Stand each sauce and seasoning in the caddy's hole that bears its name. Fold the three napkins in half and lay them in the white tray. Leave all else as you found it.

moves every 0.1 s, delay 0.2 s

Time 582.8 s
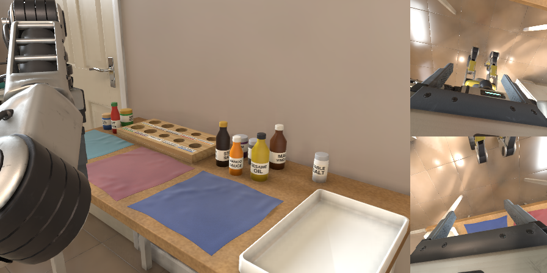C519 R444556370500600500427500568110e465534309 L374541404500600500573500432110e324520444

hold
R500498500 L500498500
R500492500e500492500 L500492500e500492500
R500484500e500483500 L500484500e500483500
R500477500e500478500 L500477499e500478500
R500473500e499477501 L500474500e501477498
R500476500e499478501 L500476500e500479499
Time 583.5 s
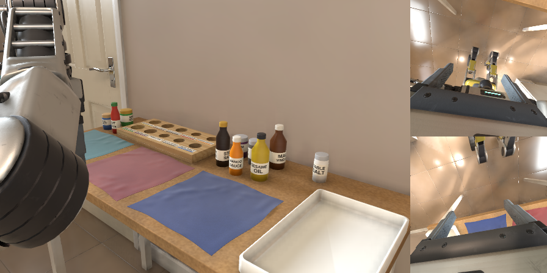C519 R444551370500600500427500568110e464530309 L374535404500600500573500432110e324516444

R500481500e500480500 L500480500e500480500
R500481500e500480500 L500481500e500480501
R500479500e500480500 L500480500e500480500
R500481500e500481500 L500481500e499481500
R500482500e500481500 L500482500e500481500
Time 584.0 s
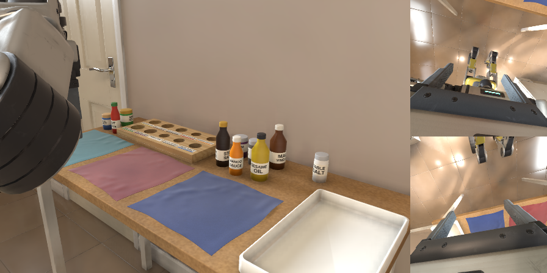C519 R444538370500600500427500568110e464518309 L374523404500600500573500432110e325504443

R500485500e501482499 L500485500e499482502
R500492500e502488498 L500492500e499488503
hold
hold
hold
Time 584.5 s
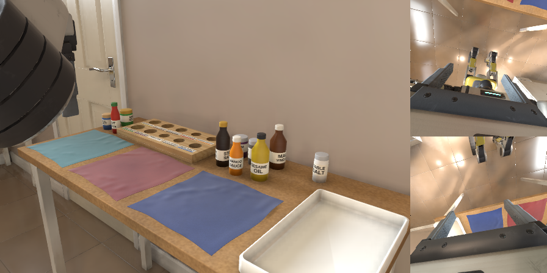C519 R444531370500600500427500568110e465509309 L374516404500600500573500432110e324495444

hold
hold
B502500504
B506500514
L500500501 B512500526
B518501538
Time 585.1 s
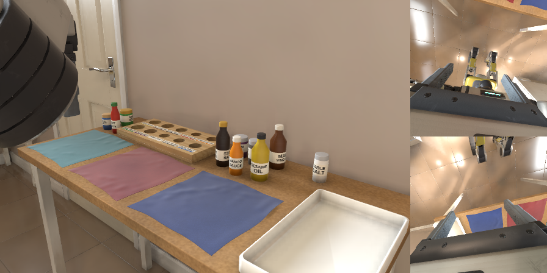C519 R444531371500600500426500568110e465509310 L374516404500600500574500432110e324495444

R500500502 B524501549
L499500501 B528501559
B531502566
B533502571
B535502574
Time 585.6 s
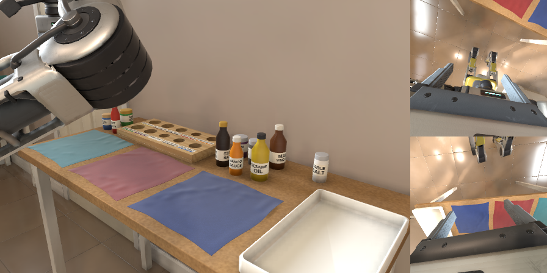C519 R444531397500600500416500554110e475509337 L369516417500600500585500447110e314495447

B535503576
B535503575
R499500500 B534502571
B531502566
B527502559
